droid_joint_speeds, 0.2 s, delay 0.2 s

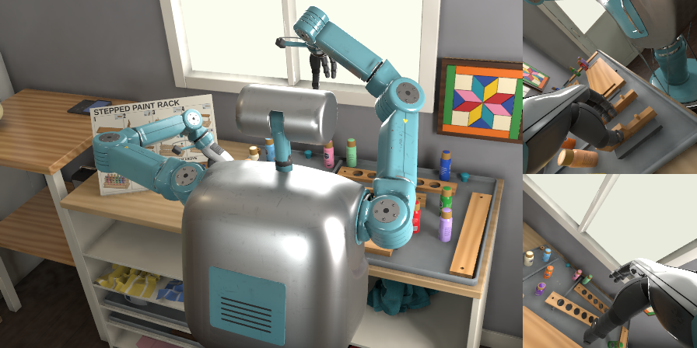R joints 132 -3 -59 70 69 -115 66, 509 41 435, 0 0 -100, 100 0 0, 96, tips 15 -12 123, 23 106 124, 6 106 125. L joints -49 98 57 106 128 -71 -75, 425 349 100, 0 0 -100, 0 100 0, 28, tips 15 -26 124, 24 -68 125, 6 -68 125. Torso joints 177. Base. Camera -887 -479 1082, 75 40 -53, 41 -91 -10

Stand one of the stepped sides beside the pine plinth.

[0.00, 0.00, 0.00, 0.00, 0.00, 0.00, 0.00, 0.00, 0.000, 0.000, 0.000, 0.000, 0.000, 0.000, 0.000, 0.000, 0.000, -0.10, 0.09, -0.26, -0.06, 0.03, 0.29, -0.22, 0.77, -0.001, -0.021, 0.000, 0.000, 0.015, 0.000, 0.000, 0.021, 0.000, 0.001, 0.000, 0.000, 0.00]
